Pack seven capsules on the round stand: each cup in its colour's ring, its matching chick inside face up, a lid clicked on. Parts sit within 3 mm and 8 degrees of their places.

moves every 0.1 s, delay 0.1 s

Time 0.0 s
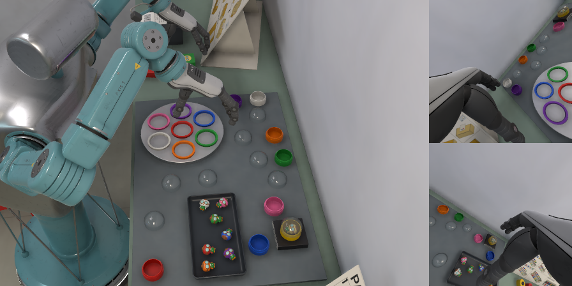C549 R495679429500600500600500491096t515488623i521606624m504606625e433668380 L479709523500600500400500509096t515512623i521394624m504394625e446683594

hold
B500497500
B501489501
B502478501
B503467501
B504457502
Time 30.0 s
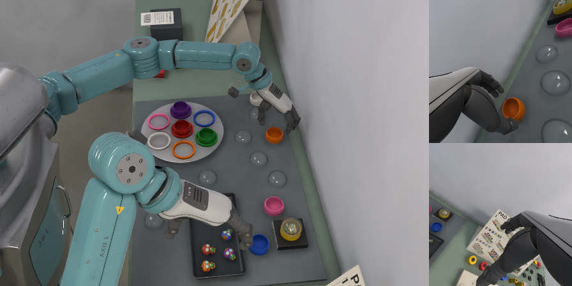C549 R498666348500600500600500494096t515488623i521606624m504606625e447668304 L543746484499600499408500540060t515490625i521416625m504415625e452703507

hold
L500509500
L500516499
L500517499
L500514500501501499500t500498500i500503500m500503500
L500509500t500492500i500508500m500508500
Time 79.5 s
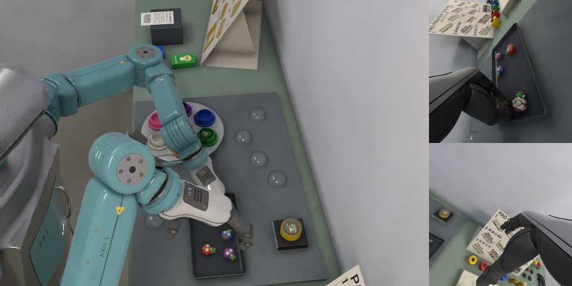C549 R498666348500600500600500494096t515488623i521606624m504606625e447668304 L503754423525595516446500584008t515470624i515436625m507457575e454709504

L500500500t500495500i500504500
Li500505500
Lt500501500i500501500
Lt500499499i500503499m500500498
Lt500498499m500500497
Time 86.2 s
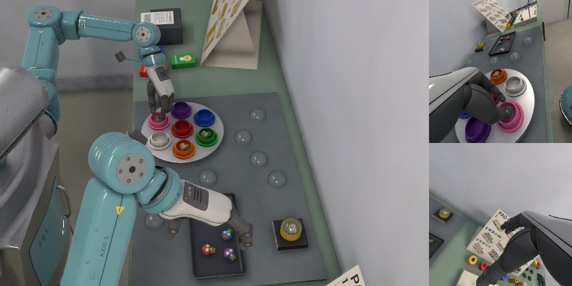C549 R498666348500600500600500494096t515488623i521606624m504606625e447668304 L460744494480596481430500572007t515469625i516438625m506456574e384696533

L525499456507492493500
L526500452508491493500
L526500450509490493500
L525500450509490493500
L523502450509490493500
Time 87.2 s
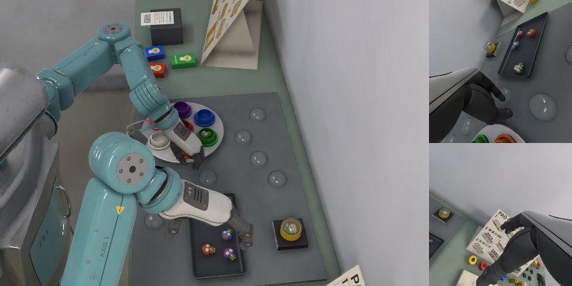C549 R498666348500600500600500494096t515488623i521606624m504606625e447668304 L485745446505599510411500546008t515470625i516437625m506456575e436704521

L515505448510491495500
L512504454509492496500e544500439
L508503466506494497500e528497453
L504502481504497498500
L501501493
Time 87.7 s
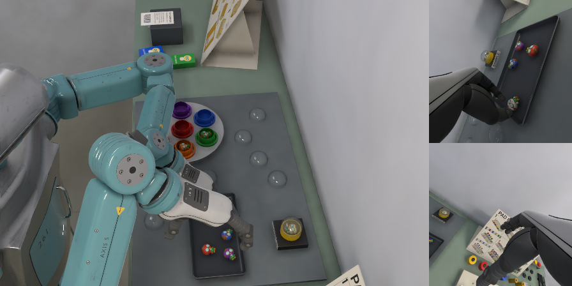C549 R498666348500600500600500493096t515488623i521606624m504606625e447668304 L492747422509596527405500531008t515470625i516437625m506456575e463706491

hold
L500500500
hold
L500505500
L501512500500501501500
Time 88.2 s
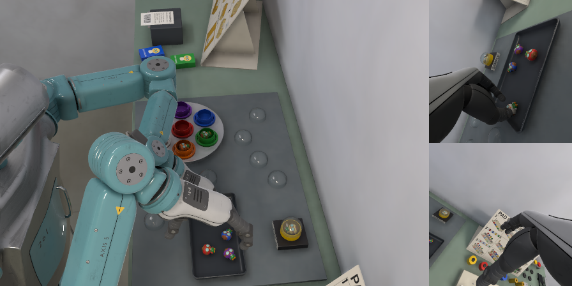C549 R498666348500600500600500494096t515488623i521606624m504606625e447668304 L493747420510595528405500531008t515470625i516437625m506456575e464706488

L501516500
L500516500499501500500
L500511500499501500500
hold
L500501500
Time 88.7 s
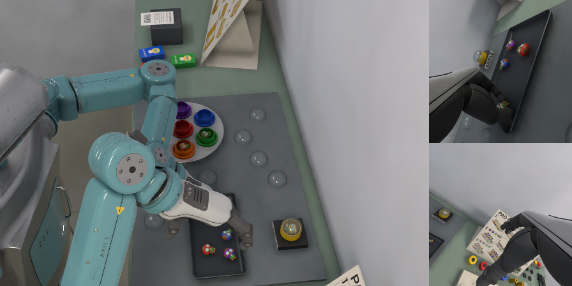C549 R498666348500600500600500494096t515488623i521606624m504606625e447668304 L493754420509596528405500532008t515470625i516437625m506456575e463709489

hold
Lt500494500i500504501
Li500504500
Lt500494500i500505500
L500502501t500497499i500504499m500500499
Lm500500497
hold
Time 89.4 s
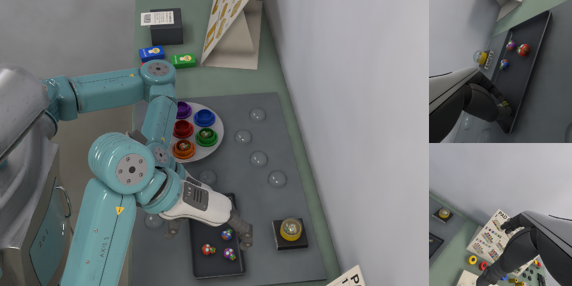C549 R498666348500600500600500494096t515488623i521606624m504606625e447668304 L493754420509596527405500532005t515467625i515438626m506456574e463709489

Lm500500497
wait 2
L500498501
L500493501
L500486500
L500482501
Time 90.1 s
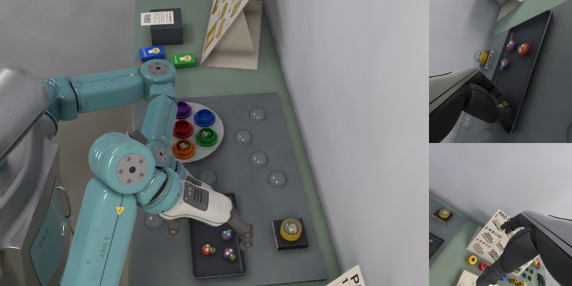C549 R498666348500600500600500494096t515488623i521606624m504606625e447668304 L493753421509596528405500532005t515468625i515439626m506456571e463709489

L497480507498501501500
L495480517496503502500
L490481531492505503500e474491544
L485483543489507504500e457493560
L481488549487508505500e442496565
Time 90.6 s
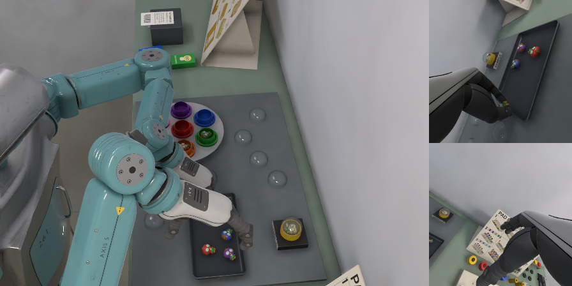C549 R498666348500600500600500494096t515488623i521606624m504606625e447668304 L490743427508597521407500536005t515468625i515439626m506456571e458705499

L479496550487508507500e432498560
L477501549488508507500
L475503549488508507500
L473504549488508508500
L472505549488508508500
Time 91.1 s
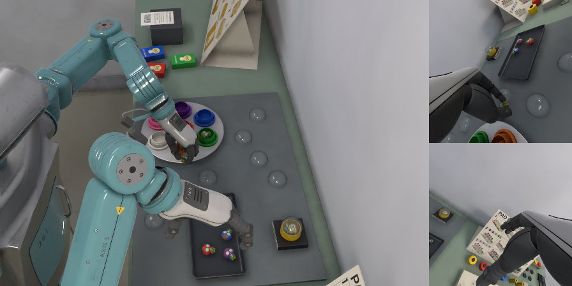C549 R498666348500600500600500494096t515488623i521606624m504606625e447668304 L478741452498600498413499550005t515468625i515439626m506456571e422702528

L469505548488508508500
L469505545489507508500e442487502
L475503534492506506500e460493499
L483503522494505504500e477498498
L491502511
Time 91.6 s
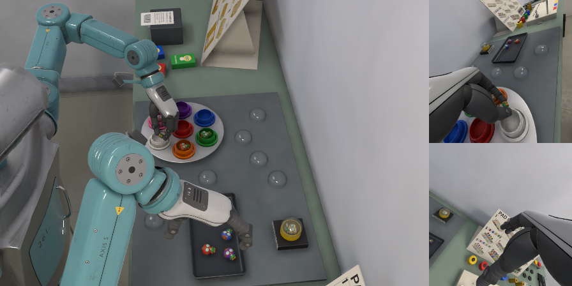C549 R498666348500600500600500494096t515488623i521606624m504606625e447668304 L463743474484596479420500561005t515468625i515439626m506456571e389695533

hold
hold
hold
L500506499500500501500
L500511499501500501500
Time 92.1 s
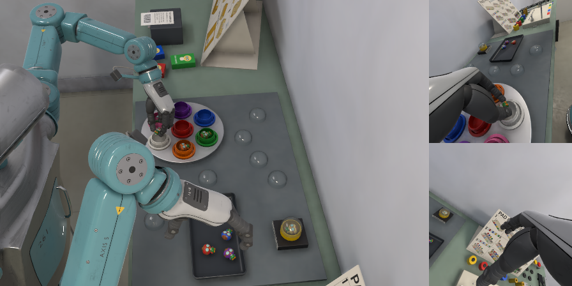C549 R498666348500600500600500494096t515488623i521606624m504606625e447668304 L461743477482596477422500563005t515468625i515439626m506456571e386695533

L500510499
L500507500t500497499i500502499
Lt500499500i500501500
Lt500501500i500499500
Lt500502500i500499500
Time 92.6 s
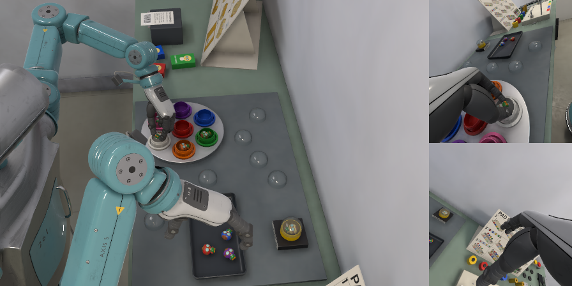C549 R498666348500600500600500494096t515488623i521606624m504606625e447668304 L460747477481596478422499563006t515468625i515438626m506456571e387695533

Lt500503500i500498500
L500501500t500503500i500497500
Lt499505500i499496500
Lt499506500
Li499497500
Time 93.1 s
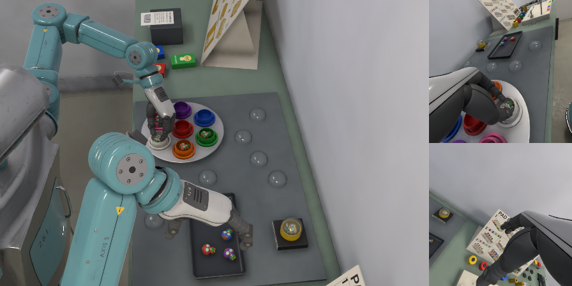C549 R498666348500600500600500494096t515488623i521606624m504606625e447668304 L461747477481596478422499563009t515469624i515436626m506456571e387695533

Lt499506501
Lt499506501i499497500
hold
L499500499t499500501i500503500m500500504
L498500498t500496500i501505500
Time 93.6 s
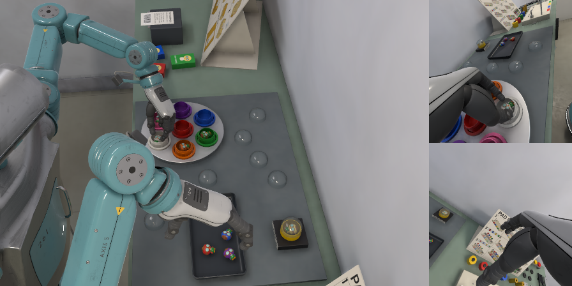C549 R498666348500600500600500494096t515488623i521606624m504606625e447668304 L461747477481596478422499563011t515472624i515435625m506456571e387695533

L498501498i501506500m500500503
L498501497t501495500i501506500
L497501497t500496500i500505500
L498502498t500496500
L499503499t500499500
